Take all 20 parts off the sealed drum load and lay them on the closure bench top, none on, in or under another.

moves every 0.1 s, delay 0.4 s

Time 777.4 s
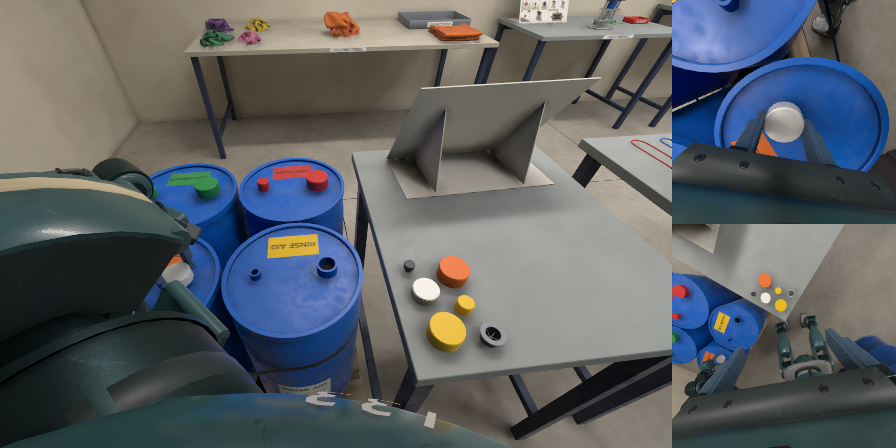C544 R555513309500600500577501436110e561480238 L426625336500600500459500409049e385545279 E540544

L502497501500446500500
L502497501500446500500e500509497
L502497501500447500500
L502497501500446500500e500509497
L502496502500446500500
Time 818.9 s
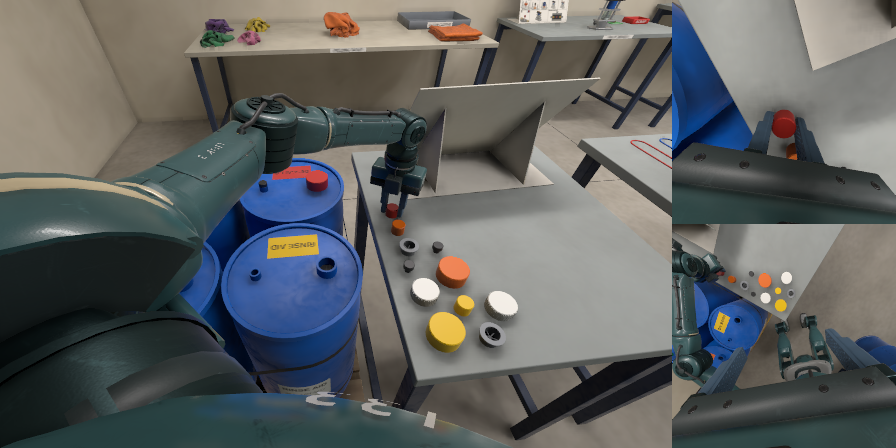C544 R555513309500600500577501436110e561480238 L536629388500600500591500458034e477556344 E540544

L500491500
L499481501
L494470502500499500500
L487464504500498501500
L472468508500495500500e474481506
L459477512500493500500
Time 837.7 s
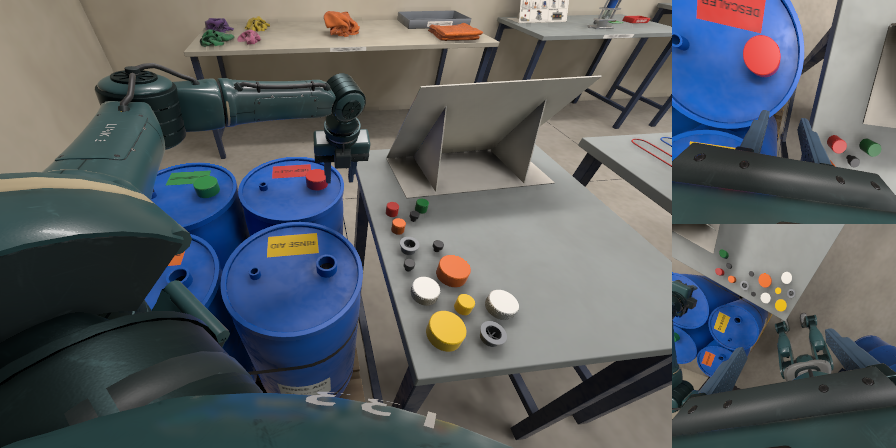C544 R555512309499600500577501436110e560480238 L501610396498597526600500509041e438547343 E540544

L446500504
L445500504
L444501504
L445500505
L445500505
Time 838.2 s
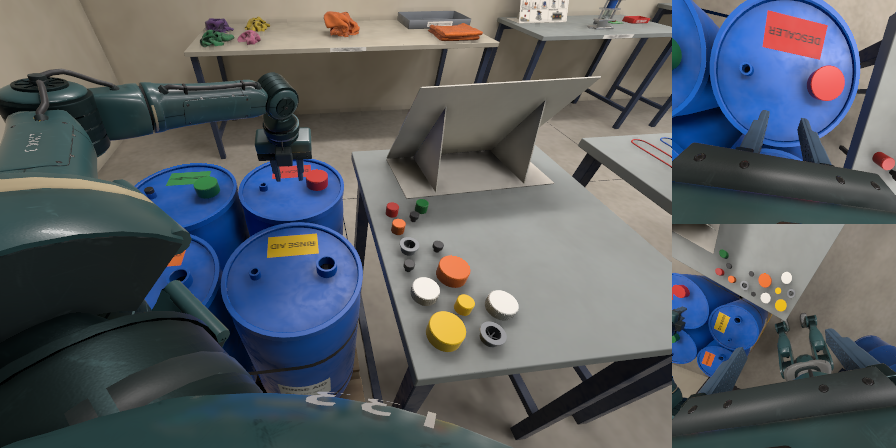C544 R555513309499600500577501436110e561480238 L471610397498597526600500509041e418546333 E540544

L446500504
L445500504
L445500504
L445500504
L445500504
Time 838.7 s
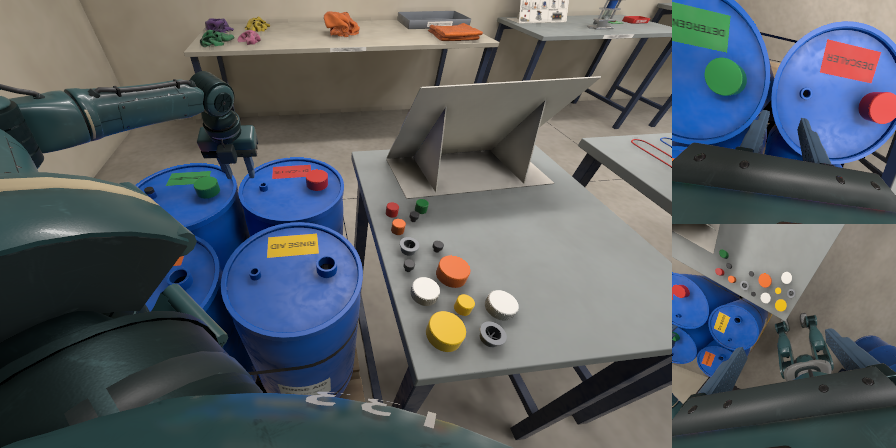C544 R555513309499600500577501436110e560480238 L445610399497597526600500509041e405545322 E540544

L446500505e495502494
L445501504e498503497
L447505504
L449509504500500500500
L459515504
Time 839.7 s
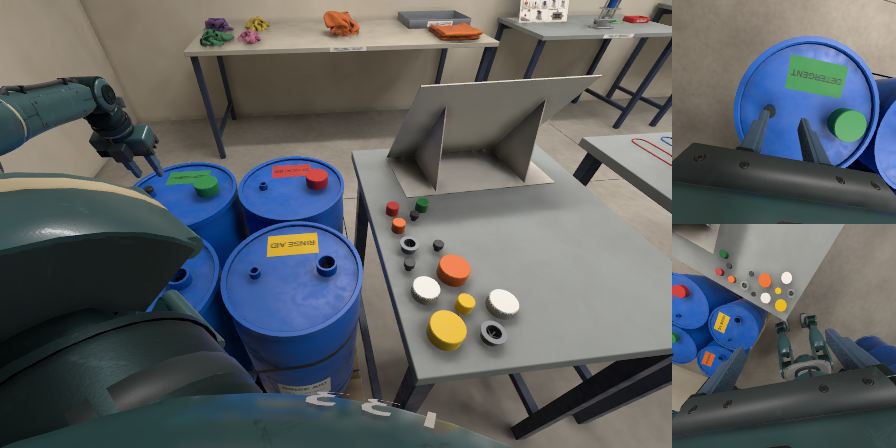C544 R555512309500600500577501436110e560480238 L386613403498597525600500509041e401545317 E540544

hold
hold
L501506500
L501511499
L500512499
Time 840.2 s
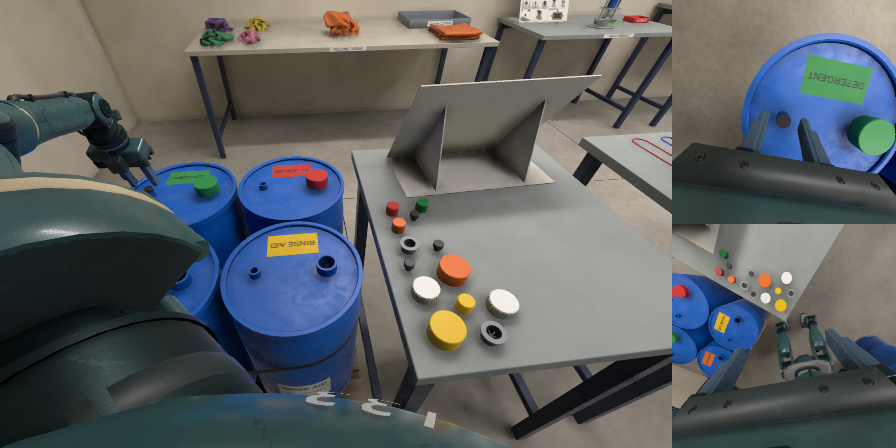C544 R555512309499600500577501436110e560480238 L382620403497597526600500509041e403546320 E540544

L499510499500499500460
L500506500
L500503500
hold
hold
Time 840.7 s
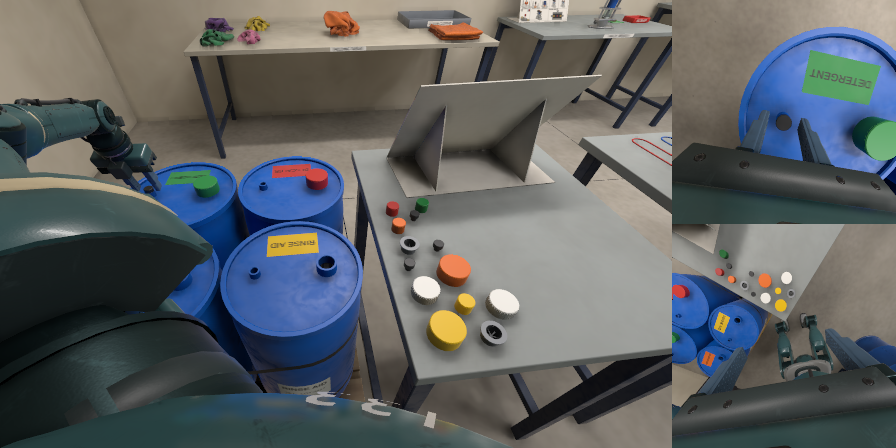C544 R555512309499600500577501436110e560480238 L382623403497597526600501509041e404547321 E540544

hold
L500497500
L500494500
L500488500
L500480500
L500470500
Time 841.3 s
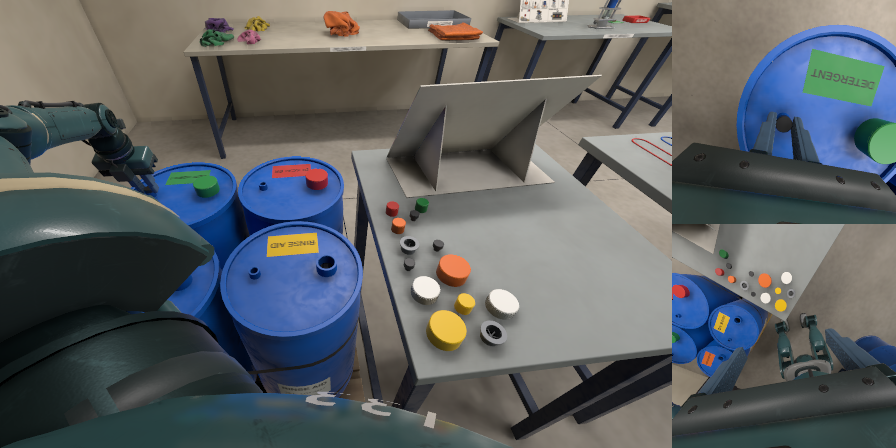C544 R555512309499600500577501436110e560480238 L382625403497597526600500510022e405547322 E540544

L500472500
L499478501
L500484500
L500491500
hold
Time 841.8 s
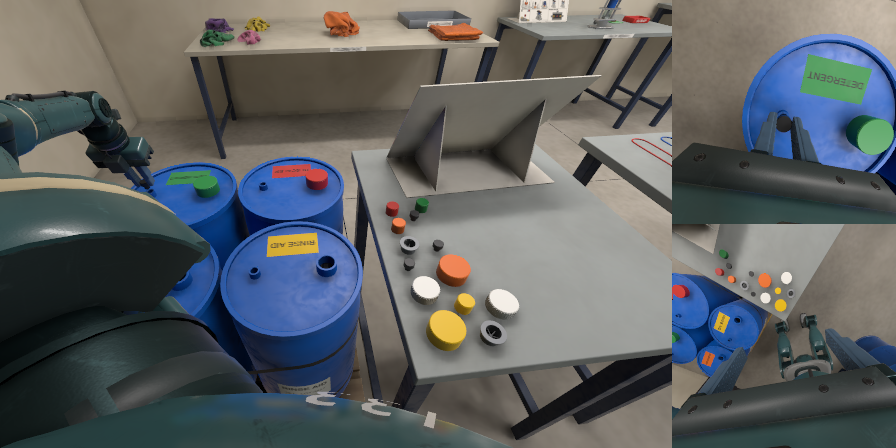C544 R555512309499600500577501436110e560480238 L382617403497597526600500510021e403546319 E540544

hold
hold
B500500499
B500500491
B500500477
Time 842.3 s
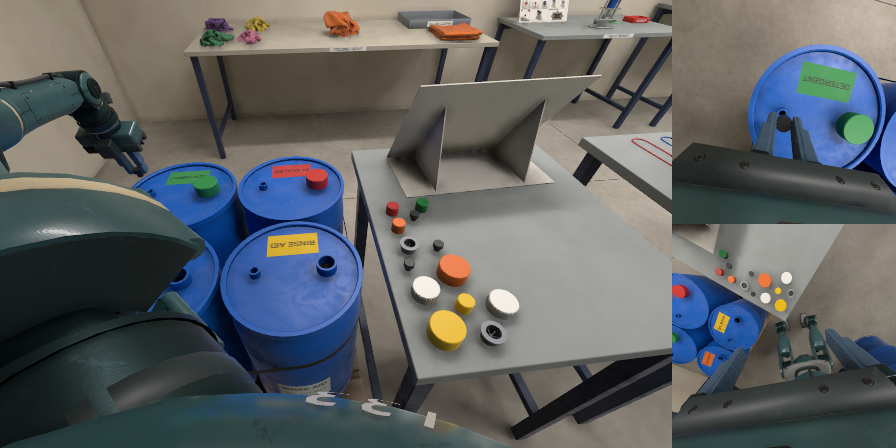C544 R555512309499600500577501436110e560480238 L382610403497597526600500510021e401545317 E540544

B500500461
B500500447
B500500436
B500500430
B500500430
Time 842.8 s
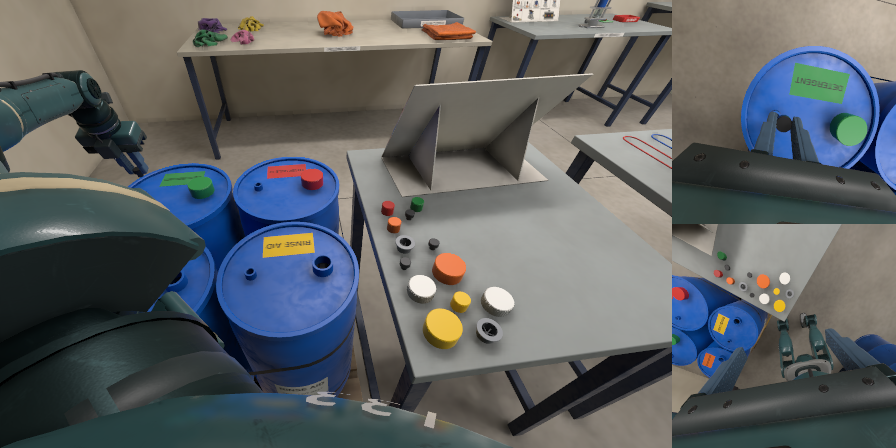C544 R555512309500600500577500436110e561480238 L382610403497597526600500510021e402545317 E540544

B500500433
B500500441
B500500452
B500500466
B500500483
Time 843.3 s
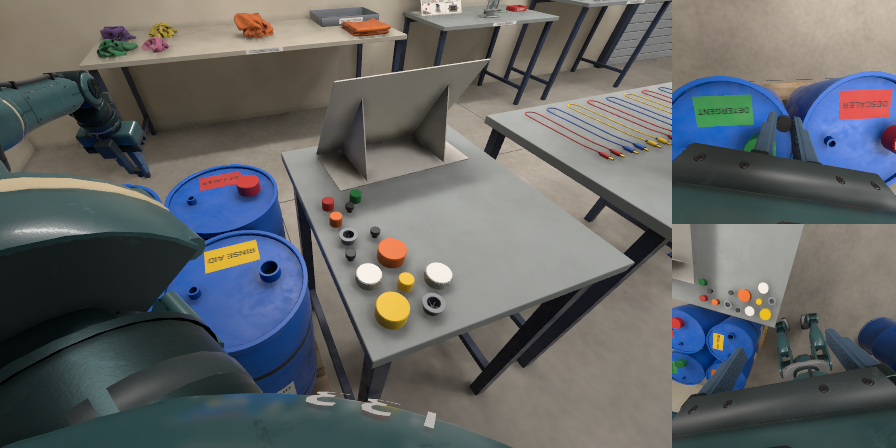C544 R555512309499600500577501436110e560480238 L382610403497597526600500510021e401545318 E540544

hold
hold
hold
hold
L507495500500502500500
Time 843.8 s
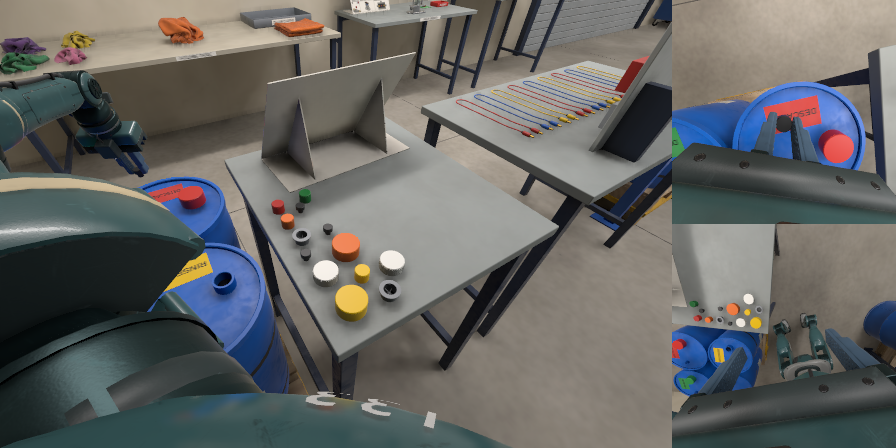C544 R555512309499600500577501436110e560480238 L382610403497597526600501510021e401545318 E540544

L515492500500505500500
L529493499500509500500
L542497499500512499500
L550499500500515499500
L553500499500516500500
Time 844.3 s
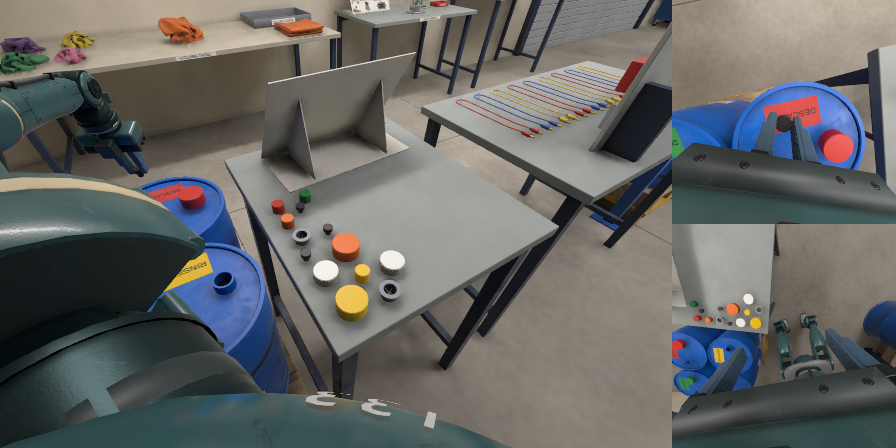C544 R555512309499600500577501436110e560480238 L383610403498597526600500509021e401545317 E540544

L554500499500516500500
L554500499500517500500
L555500499499517499500
L554501499499516499500
L554502499500516500500
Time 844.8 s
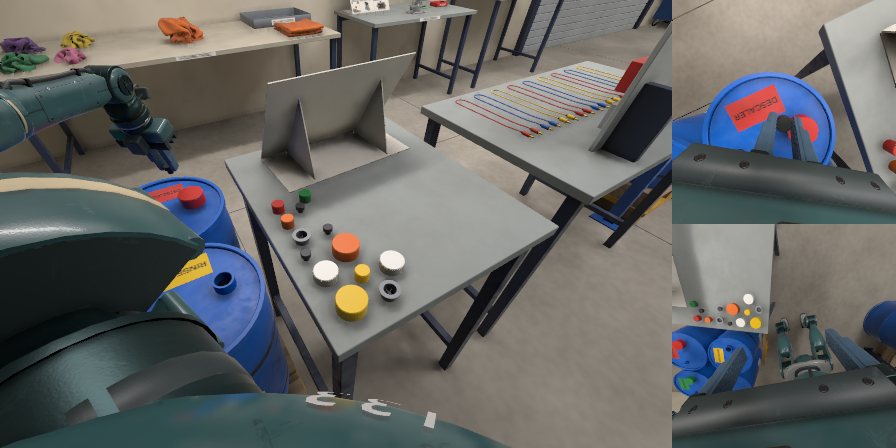C544 R555512309500600500577501436110e560480238 L404608403503597526599500486021e399544315 E540544

L553504499500517500500
L552509500500516500500
L549515500500515500500
L539524499500512500500
L526530499500508499500
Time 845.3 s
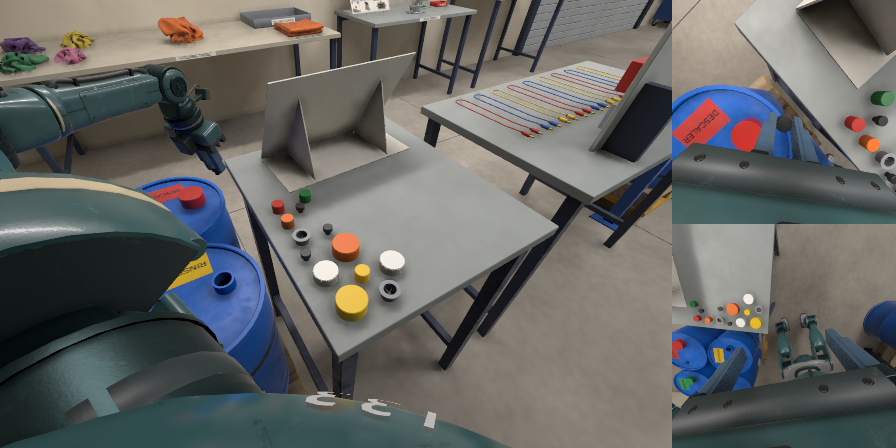C544 R555512309500600500577501436110e560480238 L433608403511597523590500457021e403545320 E540544

L512529500
L503524500
L500517499
L500511500
L500505500
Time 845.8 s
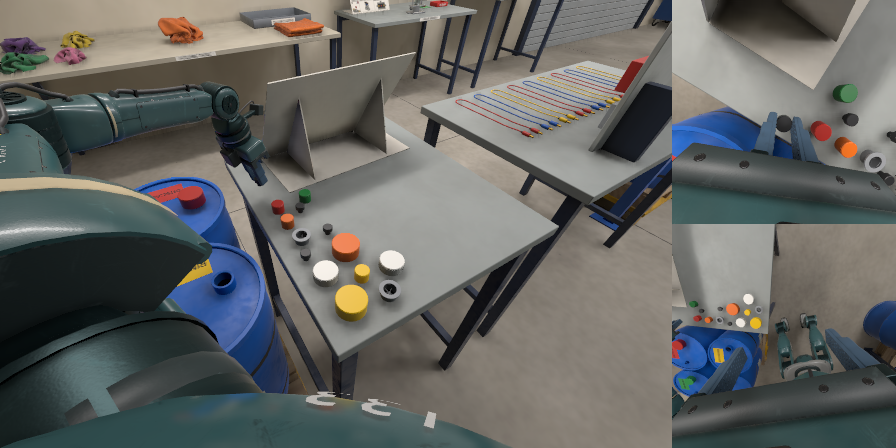C544 R555512309500600500577501436110e560480238 L454616403516597520578500438021e411548328 E540544

hold
hold
L499502500499500501512
hold
L500502500500500500500
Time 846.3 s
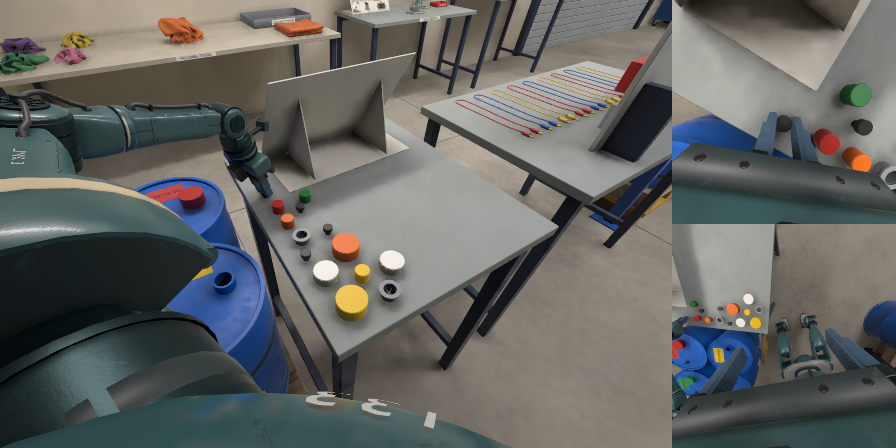C544 R555512309499600500577501436110e560480238 L456626403517597520577500436021e413550329 E540544

hold
hold
hold
hold
L500491500
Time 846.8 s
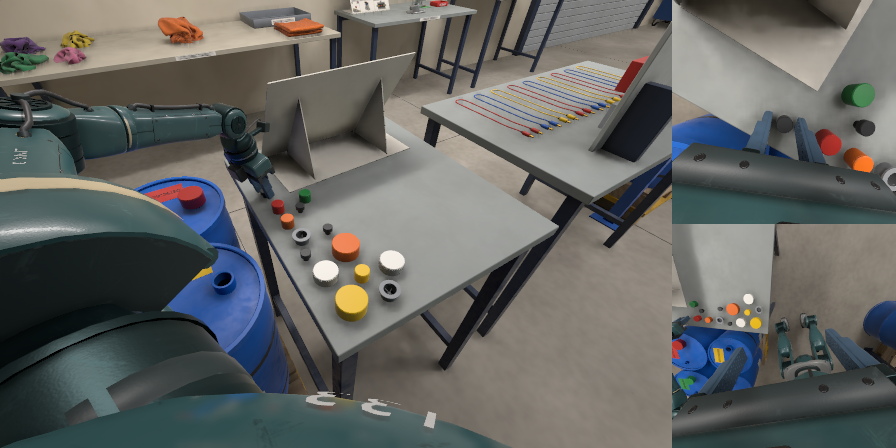C544 R555512309499600500577501436110e560480238 L456626403516597520577500436033e413550329 E540544

L498480500
L489469499499497501500
L478465497497493502500
L464471495495488504500
L454483493493484505540
L449492493492482504540
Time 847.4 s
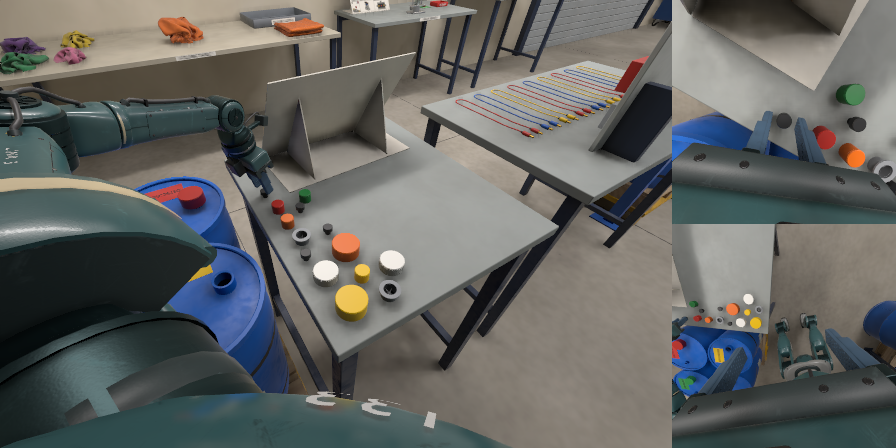C544 R555512309499600500577501436110e560480238 L455621403516597520577500437033e412549328 E540544

L448497492492482504539
L450502492492483504500
L451505493492484503500
L459511494493486502500
L469516495495489502500
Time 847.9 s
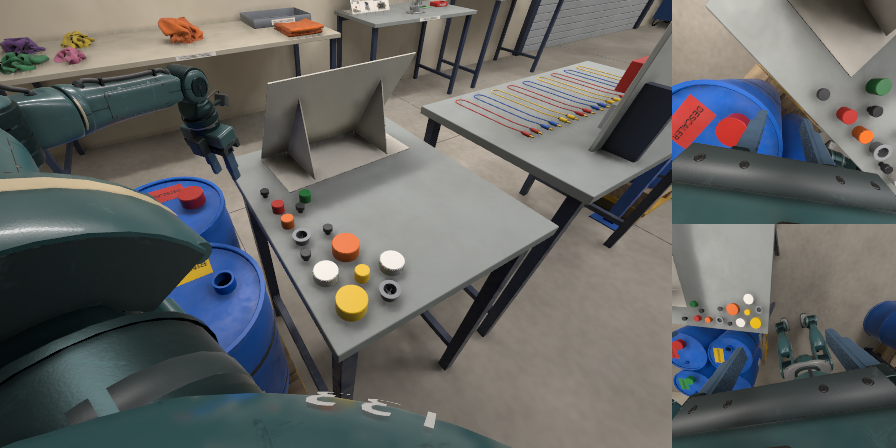C544 R555512309499600500577501436110e560480238 L434610399506599512591500459051e406546323 E540544

L483517497497494501500
L493514499
L498508500
hold
hold
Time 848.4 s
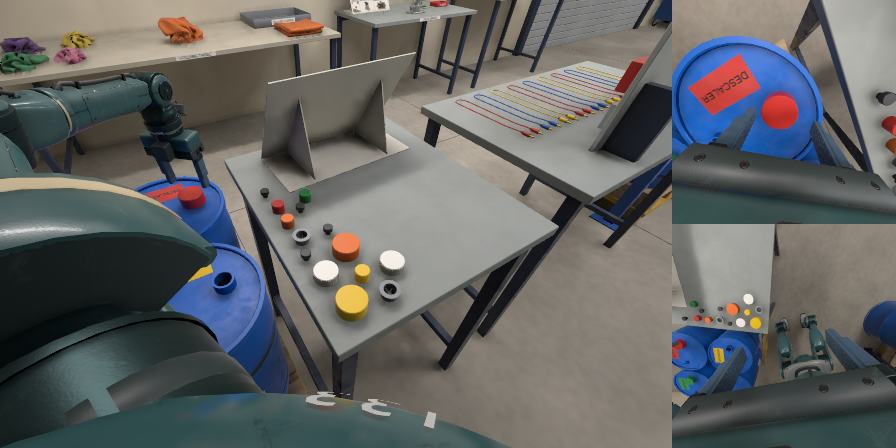C544 R555512309499600500577501436110e560480238 L413615396500600501598500483077e405546322 E540544

hold
L500509500
L501518500
L501521500
L501516500500500500460
L501509500500500500460
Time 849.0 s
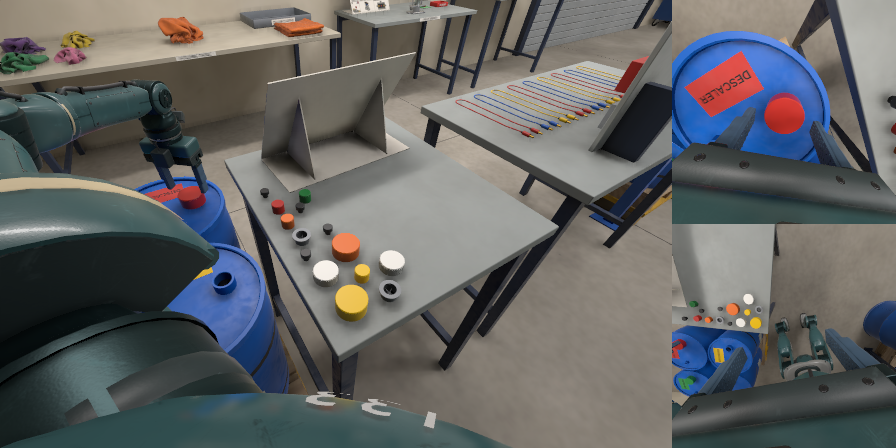C544 R555512309499600500577501436110e560480238 L412618396500600500599500483077e406546323 E540544

L500504500500499500460
L500502500500500500460
L500501500500500500490
L500501500500500500490
L500501500500500500490
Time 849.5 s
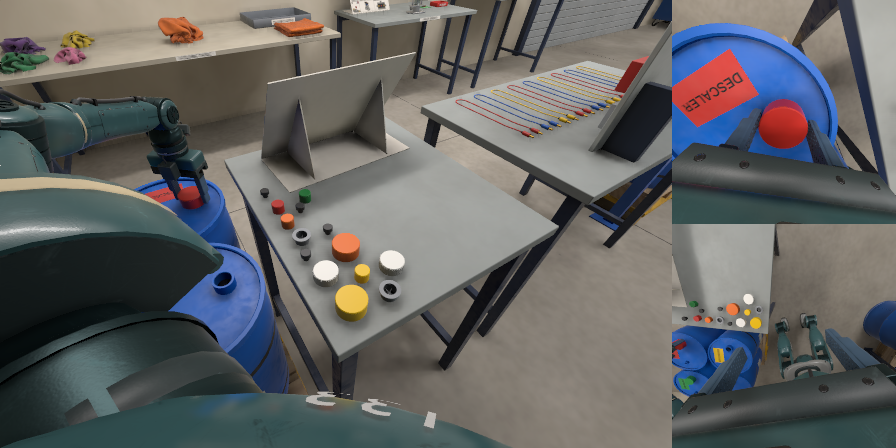C544 R555512309499600500577501436110e560480238 L412626396500600500599500483059e408548325 E540544

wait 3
L500497500
L500492500
L500482500
L503475499
L514471495500501500500
L527470491500503500500
L541476487500504500500
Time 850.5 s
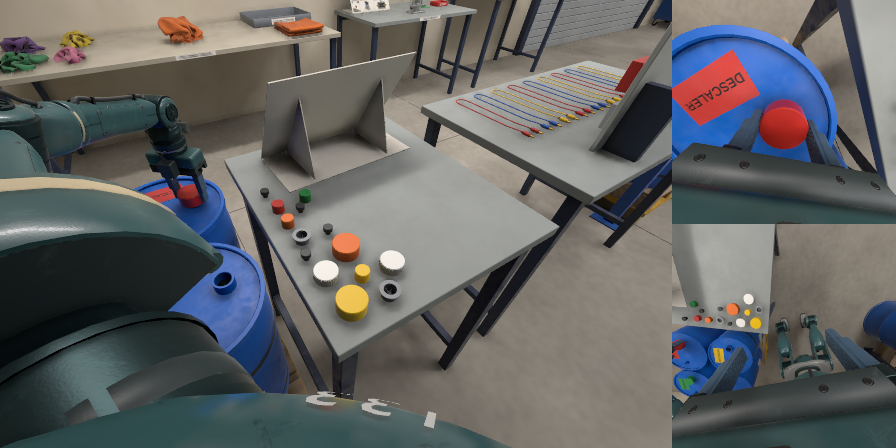C544 R555512309500600500577501436110e560480238 L412624396500600500599500483058e408548324 E540544

L549486485499504500500
L555494486499505500500
L556499488499505500500
L556500490500505500500
L556500492500505499500
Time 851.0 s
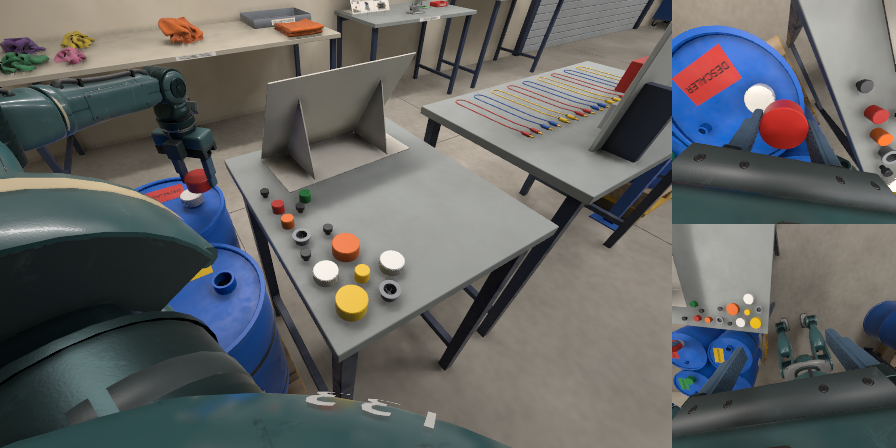C544 R555512309500600500577501436110e560480238 L425610392500600500598500479058e404545321 E540544

L556500495500505499500
L557501497500505500500
L557501499500505500500e530505523
L557502502500505500500
L555506505500505499500
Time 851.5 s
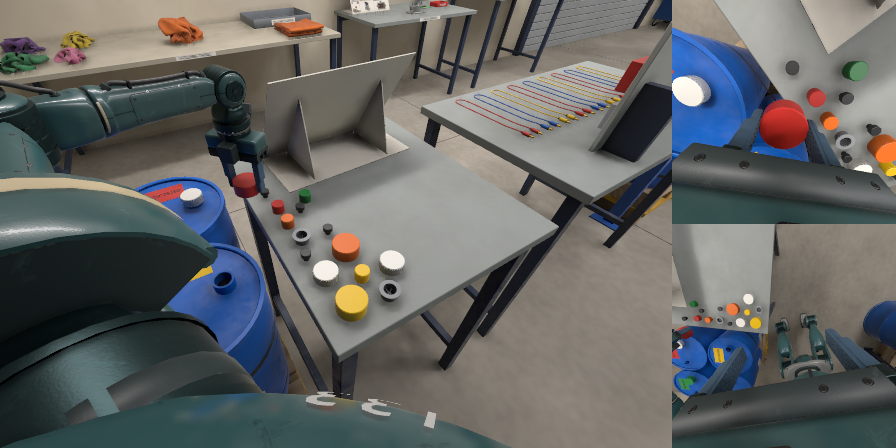C544 R555512309500600500577501436110e560480238 L455609386500600500596500471058e409547326 E540544

L553514506500505499500
L544523506500504500500
L533530505500503500500
L518531503
L506527502
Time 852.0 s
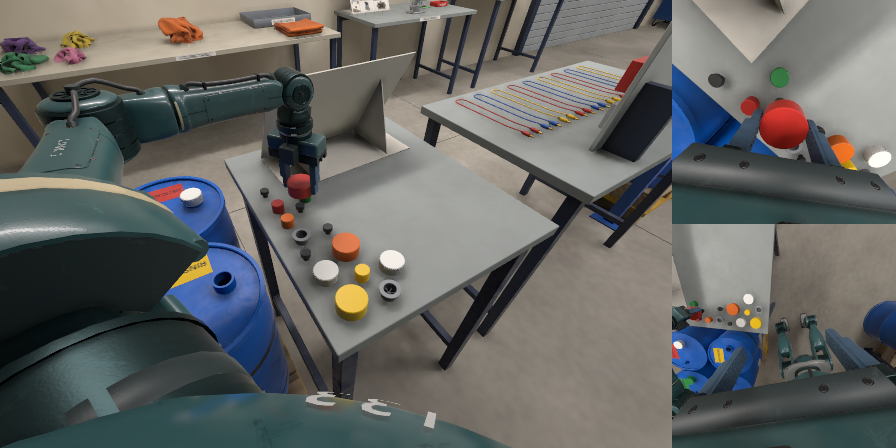C544 R555512309500600500577501436110e560480238 L484611387500600500592500462058e426550338 E540544

L500519501
L500512500
L499506500
hold
hold
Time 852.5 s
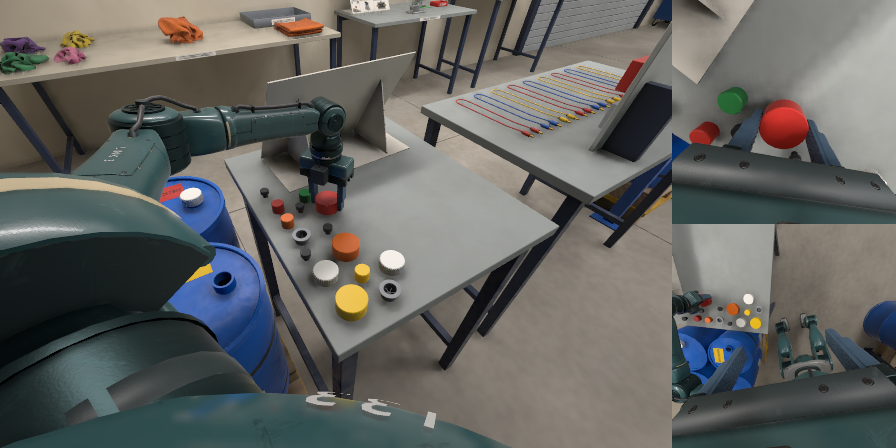C544 R555512309500600500577501436110e560480238 L496624389500600499591500459058e440557342 E540544

L499503500500500500512
hold
hold
hold
hold
hold
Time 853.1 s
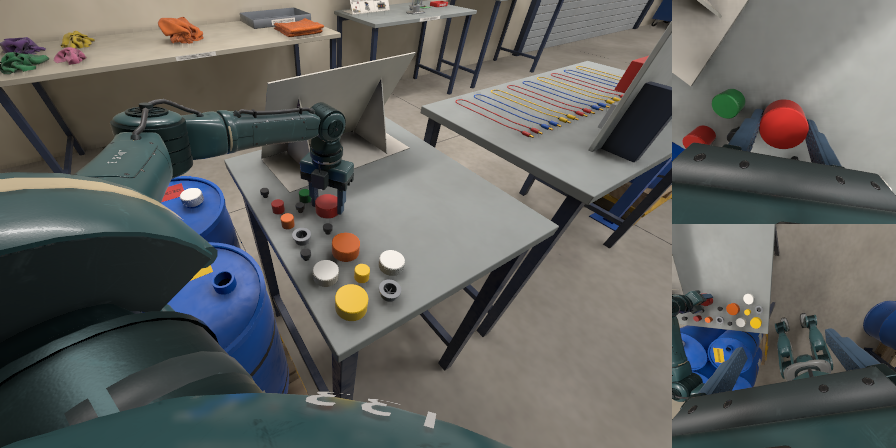C544 R555512309499600500577501436110e560481238 L497627390500600500591500459058e440558342 E540544

hold
L500491500
L499481500500501500500
L494470499500502500500
L486465497500505500500
L472468495500510500500
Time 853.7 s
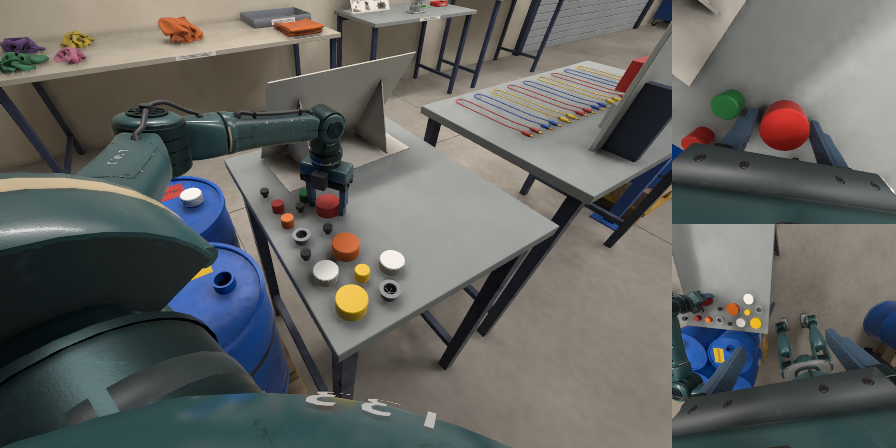C544 R555512309499600500577501436110e560480238 L496628389500600500591500459070e440558342 E540544

L458478494500514500497
L450487494500516500500
L448493495499517500500
L447498497499518501500
L448499500500518500500
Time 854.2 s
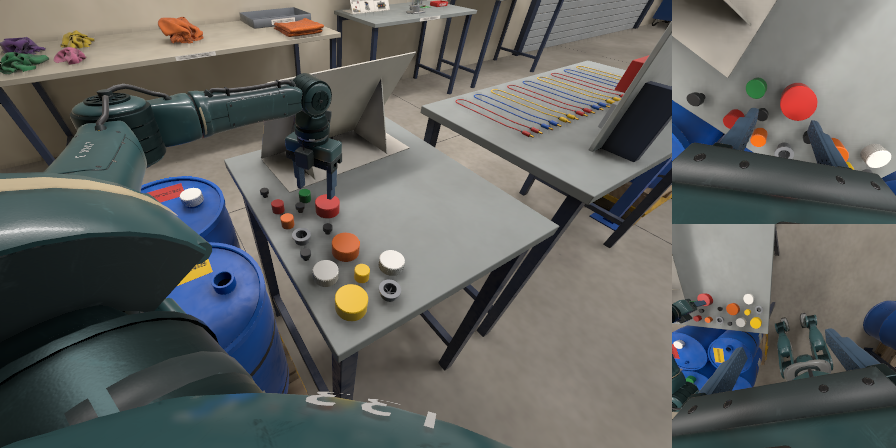C544 R555512309499600500577501436110e560481238 L490613388500600500587500451070e432553340 E540544

L448500502500518500500
L447500503500518500500
L448500506500518500500
L447500508500519500500
L448500510500519500500
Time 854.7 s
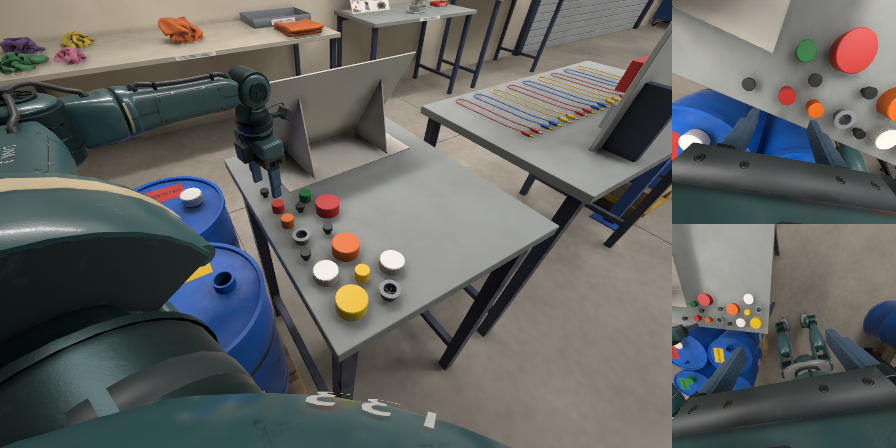C544 R555512309499600500577501436110e560481238 L460610386500600500566500424067e414548330 E540544

L449502511500518501500
L451504513500517501500
L454508514500516500500
L463513512500513500500
L474517510500510501500
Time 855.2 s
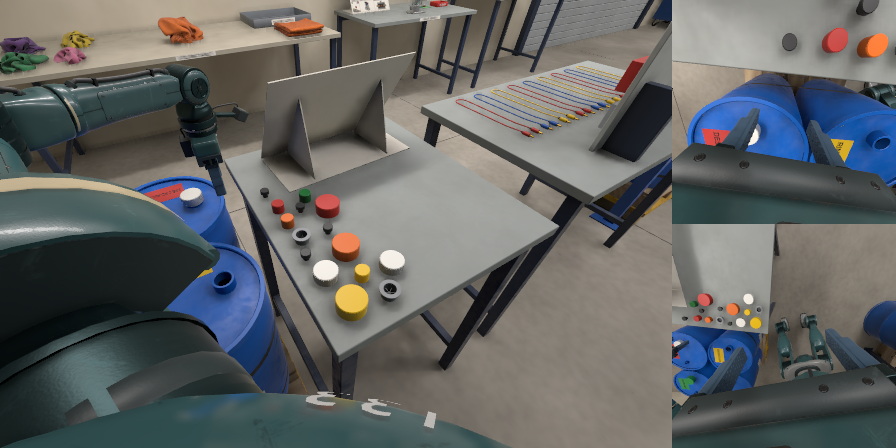C544 R555512309499600500577501436110e560480238 L432610390500600500537500407067e405545321 E540544

L486517506
L495514502501502500500
L499507500
hold
hold
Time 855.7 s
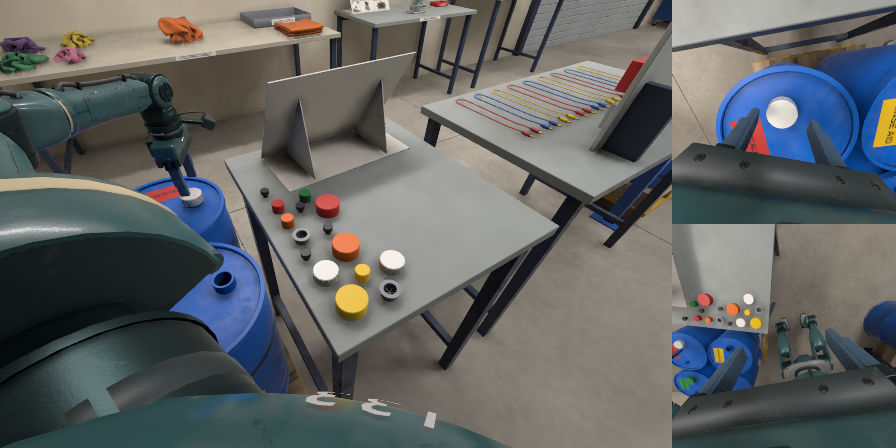C544 R555512309499600500577501436110e560480238 L413616396500600499514499401067e406546322 E540544

hold
L500508500
L500515499
L501517499
L500514500499500500460
L500508500500500500460
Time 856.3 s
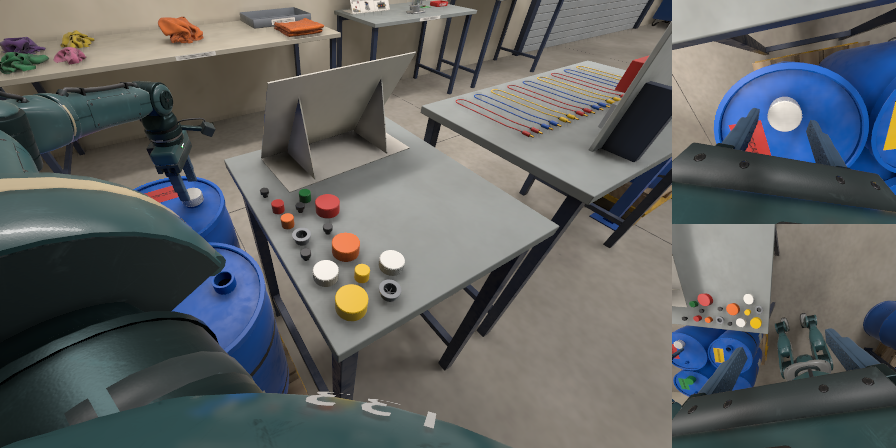C544 R555512309499600500577501436110e560480238 L412619396500600501513500401067e406546323 E540544

L500504500500500500460
L500501500500500500460
L500501501500500500460
L500501501500500500490
L500501501500500500490
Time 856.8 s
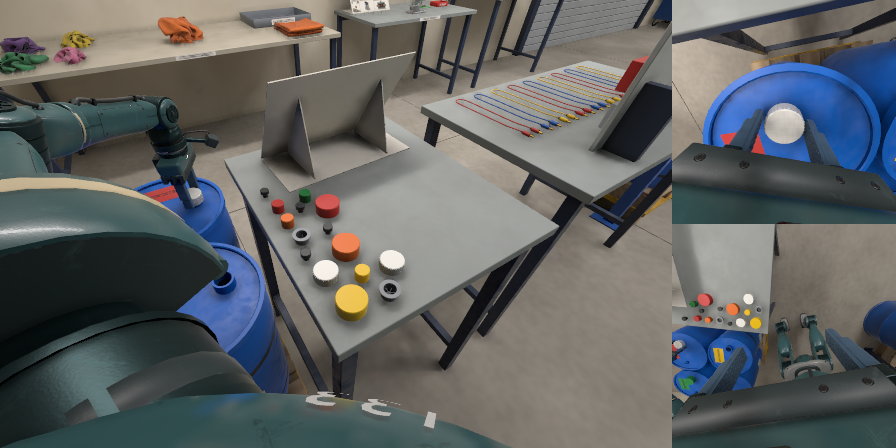C544 R555512309499600500577501436110e560480238 L412625396500600500513500401052e408548324 E540544

L500501501500500500490
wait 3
L500501501500479500500
L500500501500458501500
L500500501500448501500
L500500500500448500500
L500500500500447500500
L500500500500448500500
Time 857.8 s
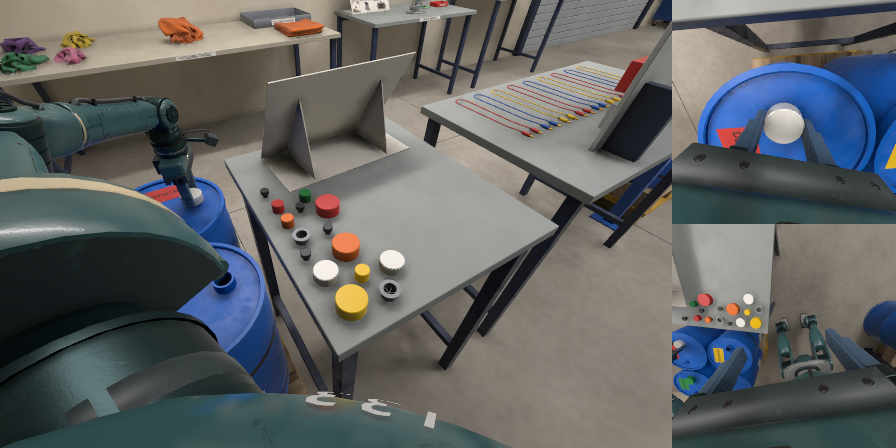C544 R555512309499600500577501436110e560481238 L412625396500600500532500405049e408548324 E540544

L501500500500448500500
L501500500500448501500
L501500500500448501500
L501500500500448501500
L501501500499448501500
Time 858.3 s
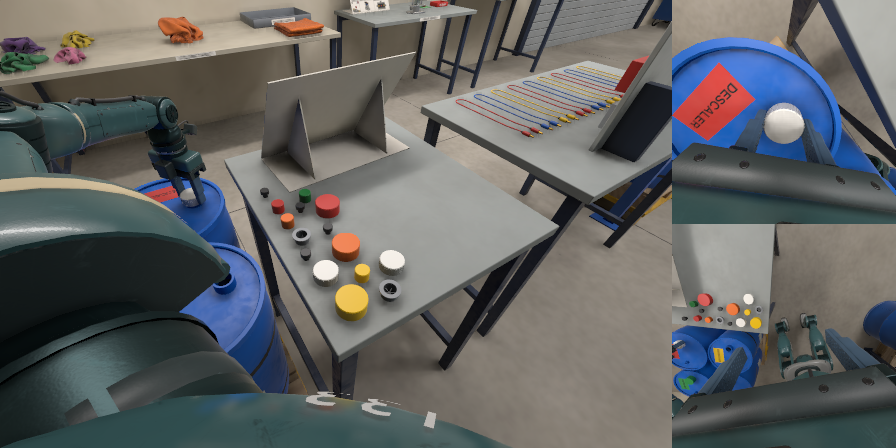C544 R555512309499600500577501436110e560480238 L412625396500600500593500463049e408548324 E540544

L501501500499448501500
L501501500499448501500
L501501500499448501500
L501501500499448500500
L501501500499448500500
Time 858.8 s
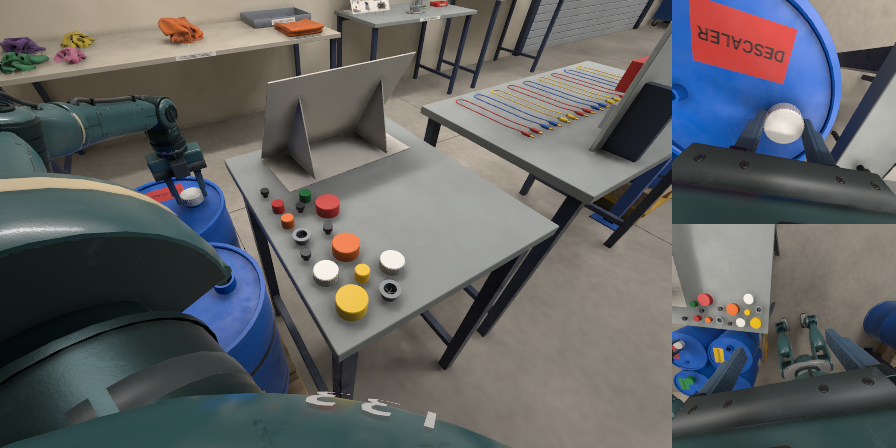C544 R555512309500600500577501436110e560481238 L412625396500600500584499554049e407548324 E540544

L501501500499449500500
L502501501499448500500
L502501501499448500500
L501501501499448500500
L501501501499448500500
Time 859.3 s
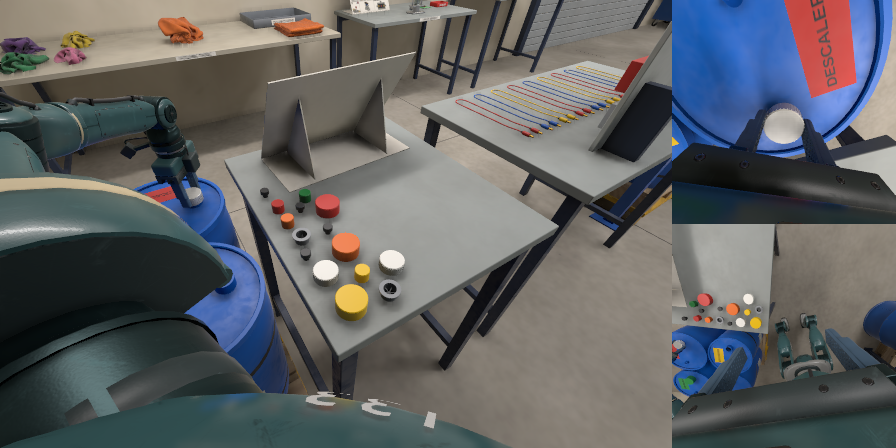C544 R555512309499600500577501436110e560481238 L412625396500600501505499600049e407548324 E540544

L501501501499452500500
L501501501500469500500
L501501501500488499500
hold
hold
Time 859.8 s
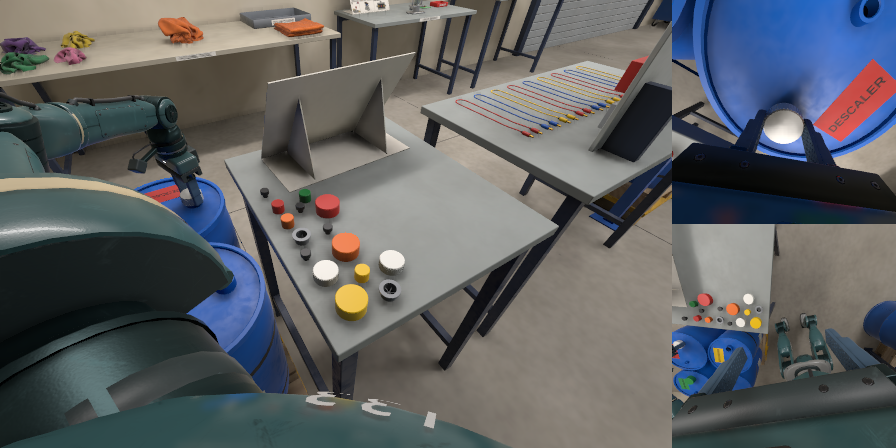C544 R555512309499600500577501436110e560481238 L412625396500600501422499562049e407548324 E540544

L501501501500500500512
hold
L501501501500501499500
hold
L500500500500504500500
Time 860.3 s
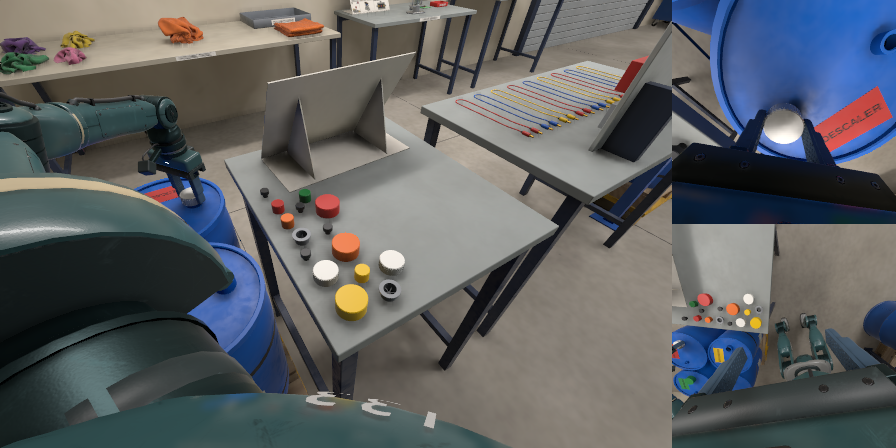C544 R555512309499600500577501436110e560481238 L412625396499600500407499538049e407548324 E540544

L500500500500523500500
L500500500500544500500
L500500500500554500500
L500500500500556500500
L500500500500557500500
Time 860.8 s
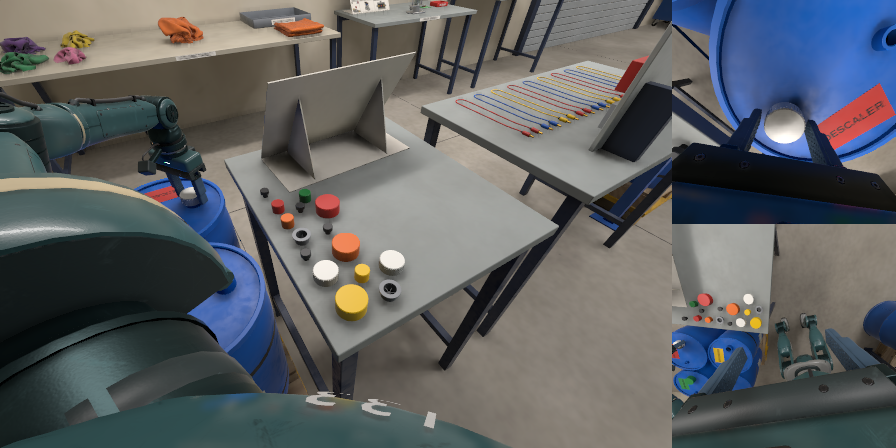C544 R555512309499600500577501436110e560480238 L412625396500600500410500543061e407548324 E540544

L500500500500557499500
L500500500500556499500
L500500500500556500500
L500500500500556500500
L500500500500556500500
